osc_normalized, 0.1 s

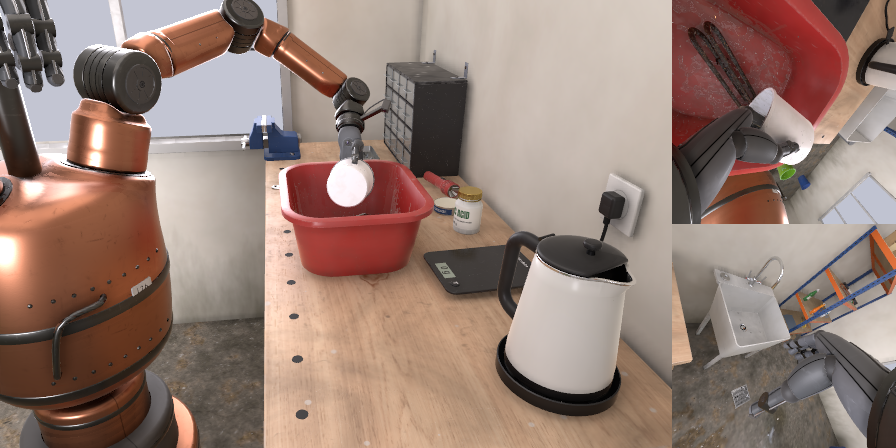R 476 -144 507, 0 0 -100, 97 -24 0, 81, tips 13 -10 103, 18 89 104, 3 90 105, -11 90 102. L 315 502 219, 54 -84 3, -6 0 100, 0, tips 15 -36 104, 18 -46 106, 5 -44 104, -10 -48 101. Camera 915 -321 563, -56 71 -43, 79 62 -1

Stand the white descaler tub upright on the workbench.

[0.000, 0.000, 0.000, 0.000, 0.000, 0.000, -1.00, 0.000, 0.000, 0.000, 0.000, 0.000, 0.000, 0.000, 0.000, 0.000, 0.000, 0.000, 0.000, 0.025, -0.039, 0.006, 0.096, 0.057, -0.004, 1.00, 0.000, 0.000, 0.000, 0.000, 0.000, 0.000, 0.000, 0.000, 0.000, 0.000, 0.000, 0.000]
